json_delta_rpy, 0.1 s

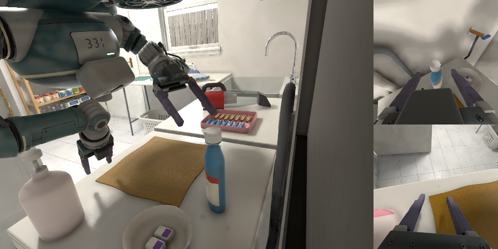R 82 -66 911, -51 21 -83, 30 95 5, 56. L 397 3 1077, 73 -38 -57, -46 -89 0, 80. Camera 600 -380 1238, -47 79 -39, 87 48 -10

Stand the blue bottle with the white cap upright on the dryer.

{"left": {"position": {"x": 4.6, "y": -1.8, "z": -3.9}}}
